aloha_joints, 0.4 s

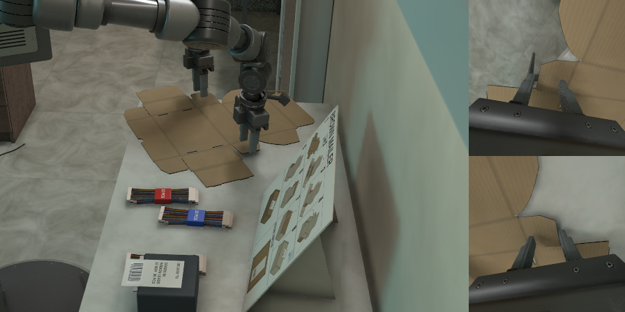R joints 79 12 -122 55 -51 13 -41, 612 -181 30, 0 11 -99, 2 -99 -11, 44. L joints 79 8 -122 55 -51 12 -35, 607 144 30, 0 -10 -99, 2 -99 10, 44. Torso joints 824. Base. Camera -102 -1604 1010, 36 76 -54, 91 -41 3
[1.370, 0.140, -2.123, 0.961, -0.892, 0.209, -0.614, 0.40, 1.372, 0.203, -2.124, 0.956, -0.888, 0.231, -0.714, 0.40, 0.824, 0.000, 0.000, 0.000]

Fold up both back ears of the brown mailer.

[1.324, 0.249, -2.048, 0.997, -0.749, 0.273, -0.683, 0.32, 1.322, 0.296, -2.053, 0.958, -0.762, 0.332, -0.786, 0.32, 0.824, 0.000, 0.000, 0.000]
